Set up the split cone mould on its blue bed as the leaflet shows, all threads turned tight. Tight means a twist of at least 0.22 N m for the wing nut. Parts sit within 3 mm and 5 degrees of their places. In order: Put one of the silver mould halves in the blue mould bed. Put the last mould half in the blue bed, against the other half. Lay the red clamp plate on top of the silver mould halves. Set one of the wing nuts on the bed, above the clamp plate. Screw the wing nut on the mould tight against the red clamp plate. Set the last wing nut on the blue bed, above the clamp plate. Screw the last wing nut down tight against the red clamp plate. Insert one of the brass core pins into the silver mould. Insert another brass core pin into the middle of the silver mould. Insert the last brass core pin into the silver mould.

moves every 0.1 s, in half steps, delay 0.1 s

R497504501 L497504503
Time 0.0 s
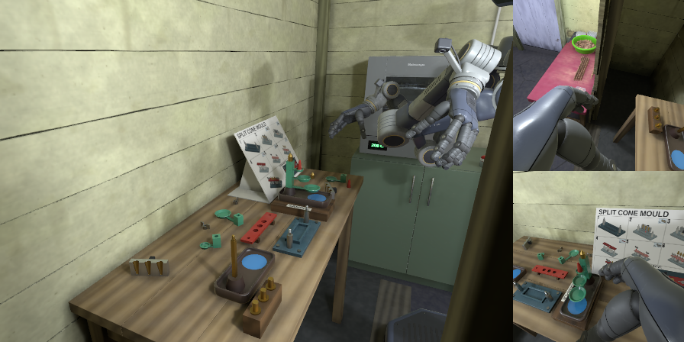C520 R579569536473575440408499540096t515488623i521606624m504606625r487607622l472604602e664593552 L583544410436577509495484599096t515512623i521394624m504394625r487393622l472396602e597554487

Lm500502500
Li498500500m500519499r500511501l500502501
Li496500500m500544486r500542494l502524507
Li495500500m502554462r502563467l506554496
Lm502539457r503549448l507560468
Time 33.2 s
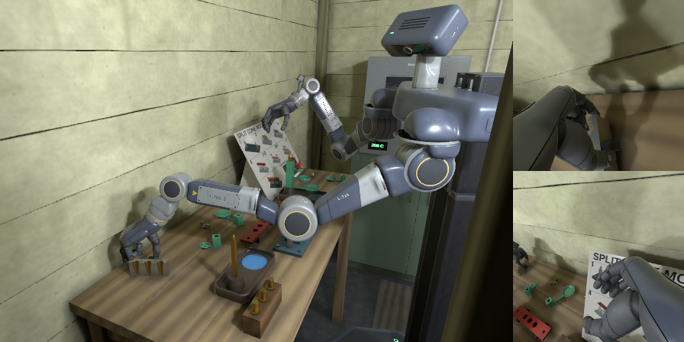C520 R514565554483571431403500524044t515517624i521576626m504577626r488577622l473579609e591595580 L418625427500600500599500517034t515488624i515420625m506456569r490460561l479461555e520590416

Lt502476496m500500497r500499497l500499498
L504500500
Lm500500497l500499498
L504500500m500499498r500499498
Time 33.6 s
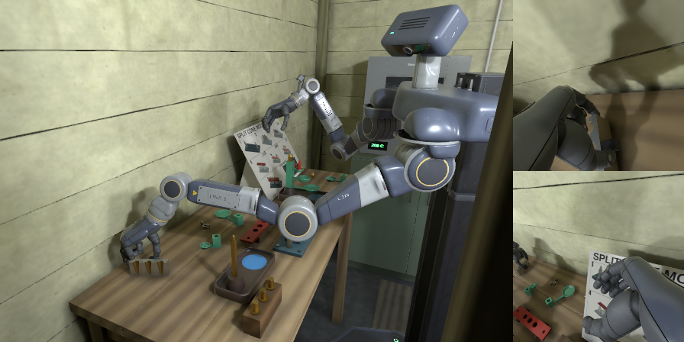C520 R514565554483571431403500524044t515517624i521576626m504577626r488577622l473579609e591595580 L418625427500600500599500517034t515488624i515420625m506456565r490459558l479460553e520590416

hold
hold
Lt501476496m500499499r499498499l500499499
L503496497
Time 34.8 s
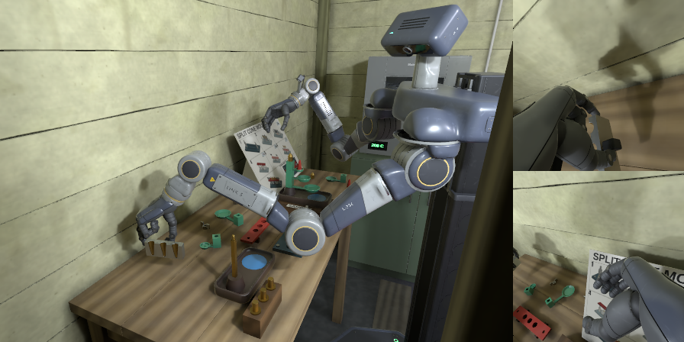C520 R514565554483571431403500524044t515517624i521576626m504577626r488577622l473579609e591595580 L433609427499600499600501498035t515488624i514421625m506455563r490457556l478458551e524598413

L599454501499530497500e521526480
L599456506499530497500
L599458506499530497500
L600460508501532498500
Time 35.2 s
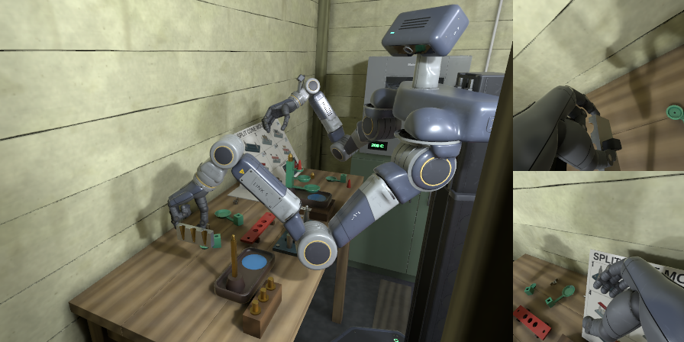C520 R514565554483571431403500523044t515517624i521576626m504577626r488577622l473579609e591595580 L454599428499600498597501476035t515488624i514421625m506455563r490457556l478459551e530605410

L601460511501532498500
L594464512499530497500
L583466514498526499500e497494475
L576470514500524500500e496482425
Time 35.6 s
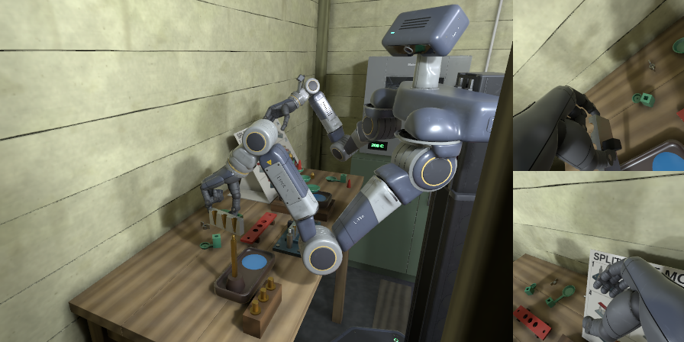C520 R514565554483571431403500523044t515517624i521576626m504577626r488577622l473579609e591595580 L475591431498600498589501455035t515488624i514421625m506455563r490457556l478459551e532607408

L582470516501528498500e496468393
L593470521499532497500e497456395
L598472525499534497500e496454419
L598474529501536498500e496458440
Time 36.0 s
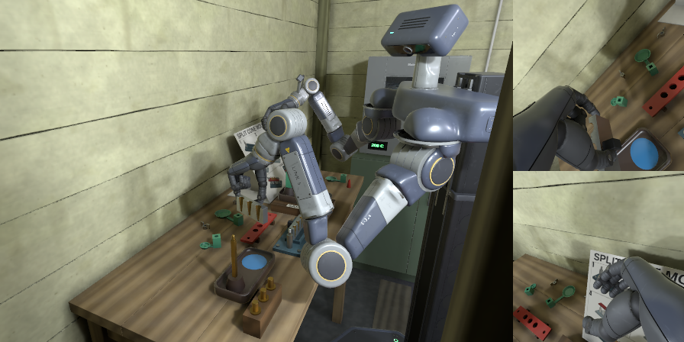C520 R513565554483571431403500523044t515517624i521576626m504577626r488577622l473579609e591595580 L493584436497600497578501437035t515488624i514421625m506455563r490457556l478459551e532602390

L594478534501538498500t499476496e494458452
L587482535501538498500e494454457
L580490537501536498500e494456461
L575498539501536498500e495460470
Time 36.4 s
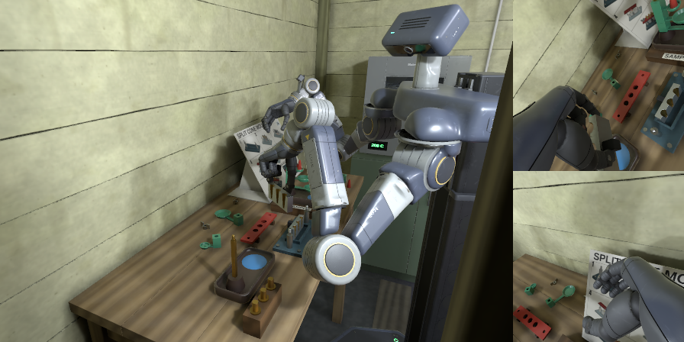C520 R514565554483571431403500523044t515517624i521576626m504577626r488577622l473579609e591595580 L512580443496600497558500418035t514488624i514421625m506455563r490457556l478459551e531593379

L570506541501538498500e495466476
L562512543501538498500e496468479
L555522544500536500500e496474483
L549532544502536501500e499490497
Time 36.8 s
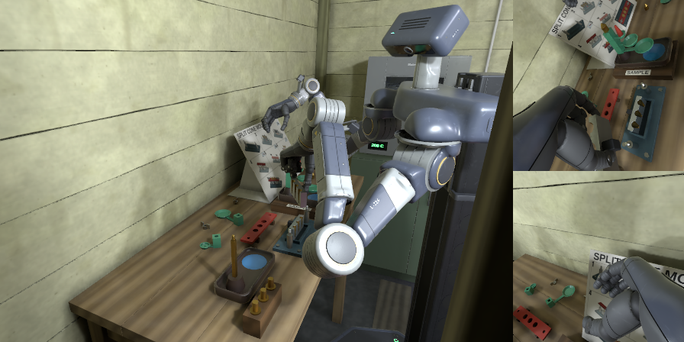C520 R513565554483571431403500524044t515517624i521576626m504577626r488577622l473579609e591595580 L526582452495600498533499406035t513488624i514421625m506455563r490457556l478459551e530585373

L540544544502536501500t502476496e499516513
L534554544501536498500e502536522
L526566541500536500500e509548525
L519574538502536501500e520554521
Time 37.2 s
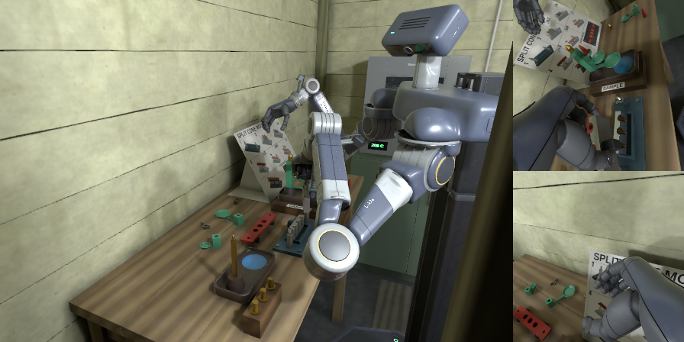C520 R513565554483571431403500524044t515517624i521576626m504577626r488577622l473579609e591595580 L534593462495600499506499400035t514488624i514421625m506455563r490457556l478459551e530587375

L512580533502534501500e526554515
L508582527502532501500e530550510
L503574519501526503500
L502562512501518503500
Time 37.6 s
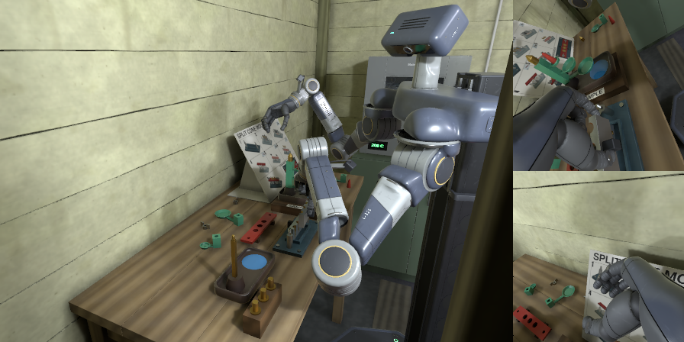C520 R513565554483571431403500524044t515517624i521576626m504577626r488577622l473579609e591595580 L536610470494600501481500402035t514488624i514421625m506455563r490457556l478459551e535598379

L503542503
L502524501500504500500
L501510498
hold
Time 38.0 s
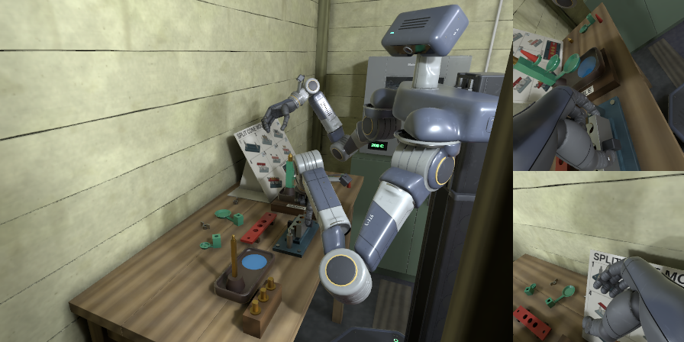C520 R513565554483571431403500524044t515517624i521576626m504577626r488577622l473579609e591595580 L536618471494600501474500403035t514488624i514421625m506455563r490457556l478459551e540604379

hold
hold
hold
L500500500
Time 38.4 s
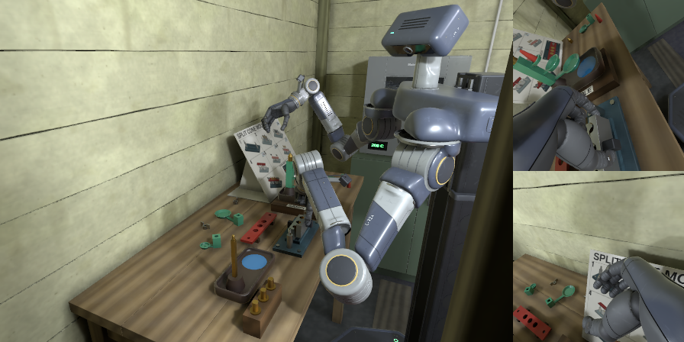C520 R513565554483571431403500524044t515517624i521576626m504577626r488577622l473579609e591595580 L536618471494600502474500403035t514488624i514421625m506455563r490457556l478459551e540604379

hold
hold
hold
L496506498
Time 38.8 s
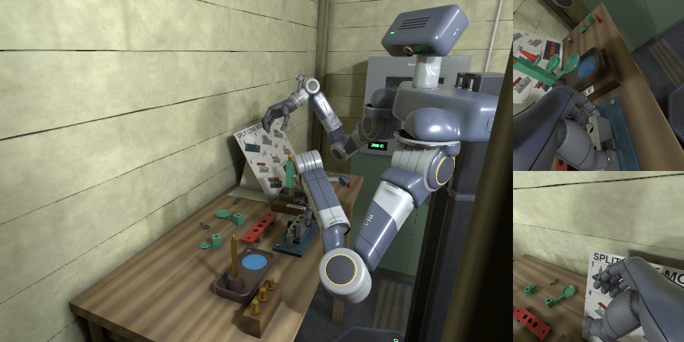C520 R513565554483571431403500524044t515517624i521576626m504577626r488577622l473579609e591595580 L536618471494600502474500403035t514488624i514421625m506455563r490457556l478459551e540604379

L492510499
L492512499
L496512500
L497514501
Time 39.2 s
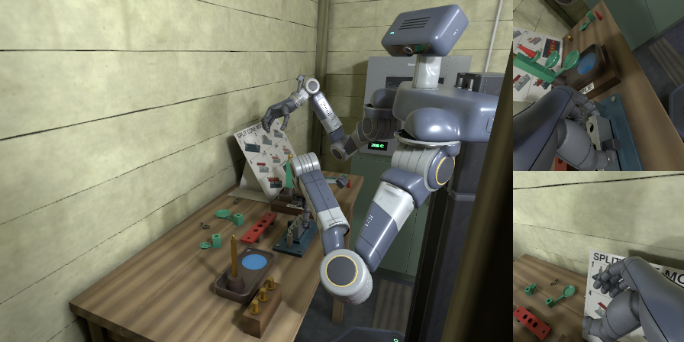C520 R513565554483571431403500524044t515517624i521576626m504577626r488577622l473579609e591595580 L534620472494600501475500403035t514488624i514421625m506455563r490457556l478459551e540604379

L500514500
L501512498
L502510496
hold
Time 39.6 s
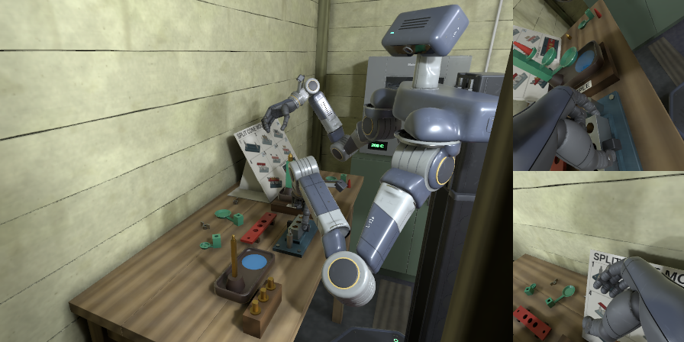C520 R514565554483571431403500524044t515517624i521576626m504577626r488577622l473579609e591595580 L534622472494600501474500403035t515488624i515421625m506455563r490457556l478459551e542606379

hold
hold
Lt500488499i501512499
L501502498t499500500i500500501
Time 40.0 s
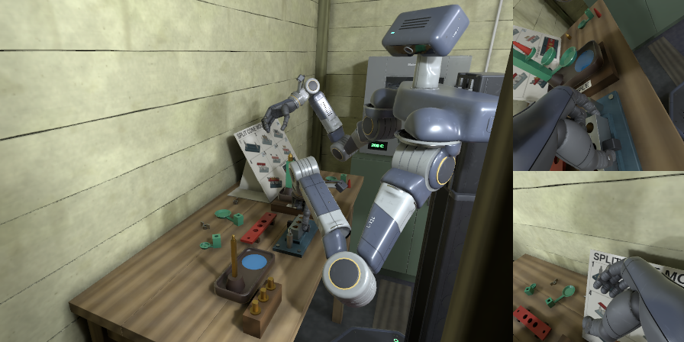C520 R514565554483571431403500524044t515517624i521576626m504577626r488577622l473579609e591595580 L534623472494600501474500403035t515488624i515421625m506455563r490457556l478459551e542606379

Lt500501500i500499500
Lt500502500i500498500
L501502498t500503500i500497500
L501498498498498499500t500504500i500495500m500501503r500501502l500501501
L501486498t500504500m500501506r501504504l501502505
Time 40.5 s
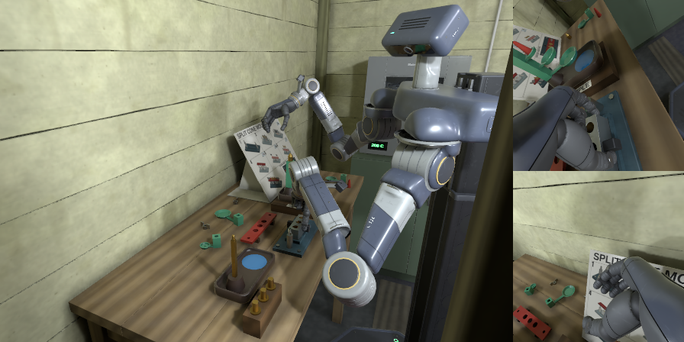C520 R513565554483571431403500524044t515517624i521576626m504577626r488577622l473579609e591595580 L534623472494600501475500403040t515491625i515417626m506455563r490457556l478459551e542606379

L501474498501496498500t500502500i500498500m500500506r500501505l500501504
L496468498500490496500t500500499m500500506r500501503l500501503
L489468500499482493500t500496500i500504500m500501506r500500506l501501505
L482476501500474489500t500495500
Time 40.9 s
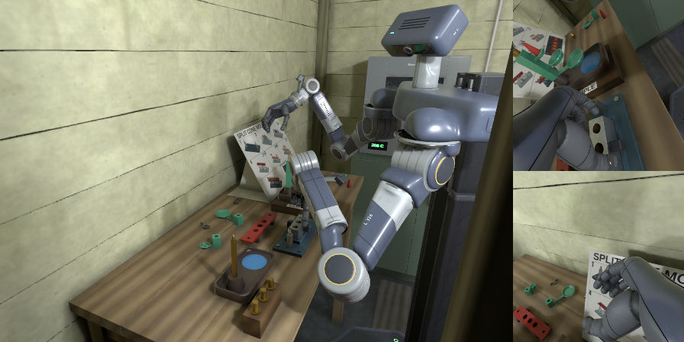C520 R513565554483571431403500524044t515517624i521576626m504577626r488577622l473579609e591595580 L533618472495600500479499402044t515494624i515413626m506455570r490459561l478460555e539603380

L476486501501468487500t500495500i500504500r500500504e491490501
L471492501499466487500t500495500i501504500
L467496502501466487500t501483498i502517498m500500498r500500498l500499498
L466500503501466487500t500496500i500505500m500499500r499500500l500499500
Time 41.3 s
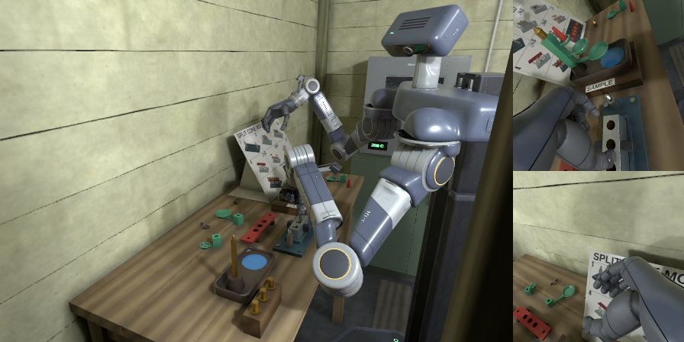C520 R513565554483571431403500524044t515517624i521576626m504577626r488577622l473579609e591595580 L528613473505600500501500400035t515488624i515419626m506457574r490460566l479461559e536601381

L464502503503466486500t500504500i500495500m500500501r500500501l500500501
L462502502503466486500i499490501
L462504502503466488500
L462506502505466489500
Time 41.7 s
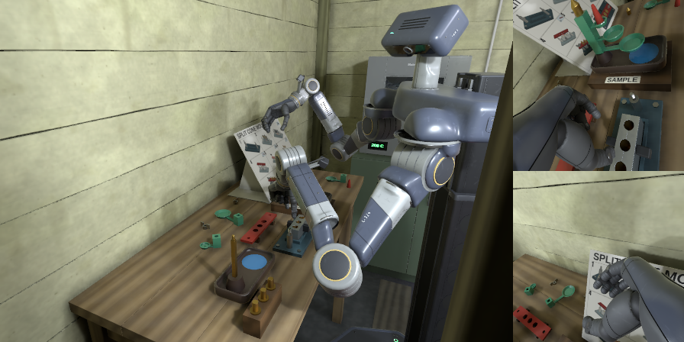C520 R513565554483571431403500524044t515517624i521576626m504577626r488577622l473579609e591595580 L520613474515599504526500404032t515486624i515420625m506457574r490460566l479461560e536602382

L461506501507466488500
L461508501506466490500
L462510502506466490500e506506500
L465510501508466490500
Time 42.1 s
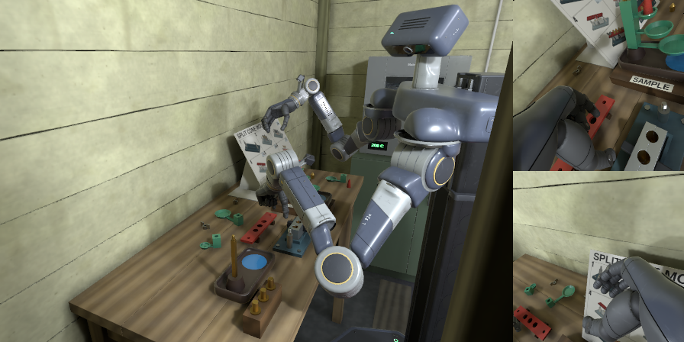C520 R513565554483571431403500524044t515517624i521576626m504577626r488577622l473579609e591595580 L512614475522597512550500413035t515487624i515418626m506457574r490460566l479461560e538604383

L466510499508466490500
L467512502510468491500
L470514501510468491500
L472518499510466491500
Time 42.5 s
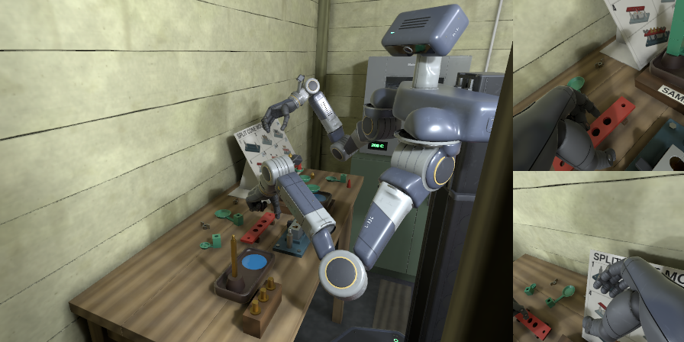C520 R513565554483571431403500524044t515517624i521576626m504577626r488577622l473579609e591595580 L504616476525594524570500429035t515487624i515418626m506457574r490460566l479461560e541607384

L475520498511466494500
L481522499511468494500
L487524499509474495500
L492520499505482498500e518514503
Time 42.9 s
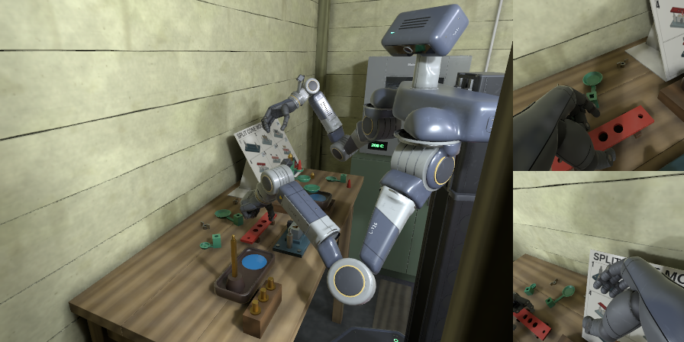C520 R513565554483571431403500524044t515517624i521576626m504577626r488577622l473579609e591595580 L498620477523590538586500448035t515487624i515418626m506457574r490460566l479461560e546613385

L496514498504488500500e511508500
L501508498
hold
hold
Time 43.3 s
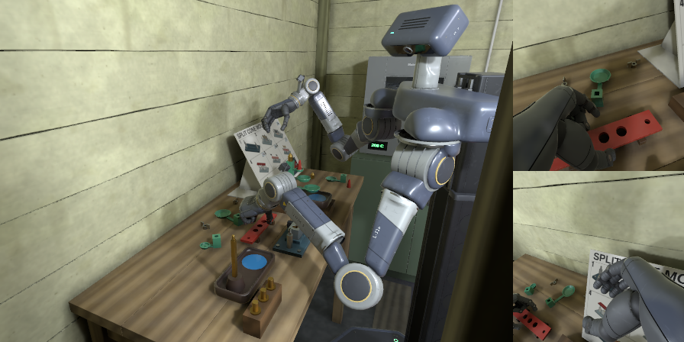C520 R513565554483571431403500524044t515517624i521576626m504577626r488577622l473579609e591595580 L497623477520588543590500457035t515487624i515418626m506457574r490460566l479461560e550616386

L502506496
L502514496498502499500
L503522497
L503526497t500496501i500504500
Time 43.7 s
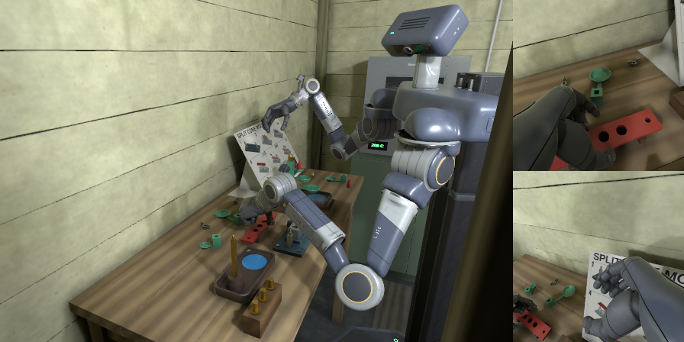C520 R514565554483571431403500524044t515517624i521576626m504577626r488577622l473579609e591595580 L497624477520588542590500457035t515487624i515418626m506457574r490460566l479461560e550616386

L503522497t500496500m500500499
L503514499t501492499i501508499m500500497r500500498l500500498
L501508498t500499500i500502500m500499500r499500500l501500500
Lm500500501r500500501
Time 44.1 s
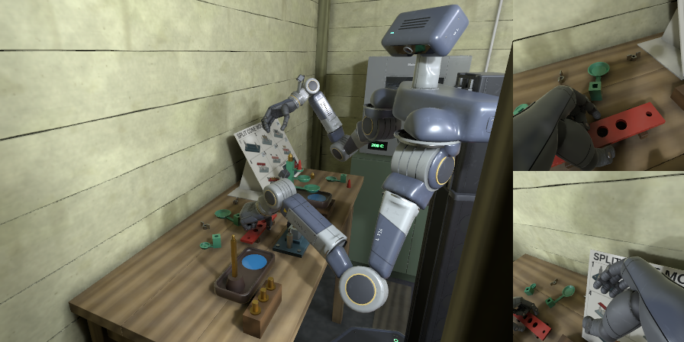C520 R513565554483571431403500524044t515517624i521576626m504577626r488577622l473579609e591595580 L497629477521588542590500456027t515482624i515424626m506457573r490460566l479461559e553618386

Lr500500501l500500501
Lt500497500i500505500
Lt500495500i500506500
Lt500495500i500507500
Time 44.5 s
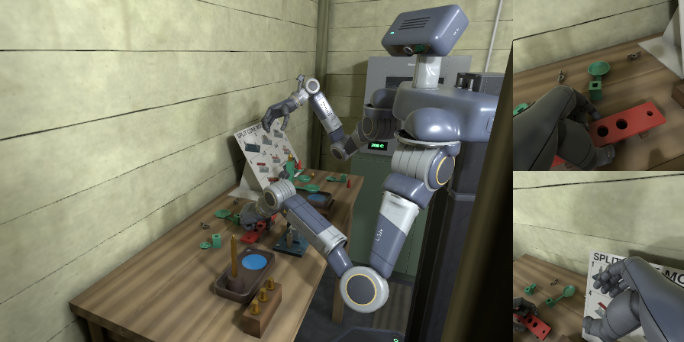C520 R513565554483571431403500524044t515517624i521576626m504577626r488577622l473579609e591595580 L497629477521588542590500456027t515483624i515425626m506457574r490460566l479461560e553618386

Lt499500500i500504500
Lt500496499i500506498r500500499l500500499
Lt500491499i501510498m500500497r500500497l501500498
Lt501487498i501512497l501500497
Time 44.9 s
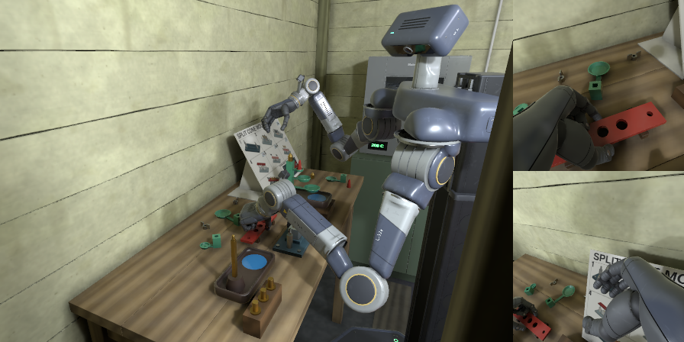C520 R513565554483571431403500524044t515517624i521576626m504577626r488577622l473579609e591595580 L497629477521588542590500456023t515481624i515429626m506457574r490460566l478461560e553618386

Lm500500497r500500497
Lt501487497i502512497m500500497r500500497l501500497
Lm500500497r500500497
Lt501488498m500500497r500500497l501499498
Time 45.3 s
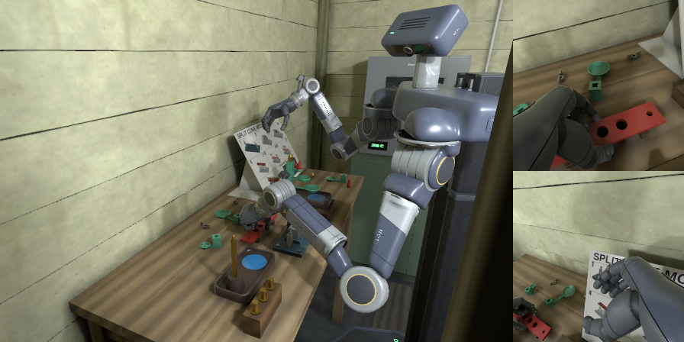C520 R513565554483571431403500524044t515517624i521576626m504577626r488577622l473579609e591595580 L497629477521588542590500456022t515480624i515430625m506456570r490460562l479461556e553618386

L503498499m500500497r500500497l500500498
L503492497
L503484497t501487498m500500497r500499498l500499498
L510470496
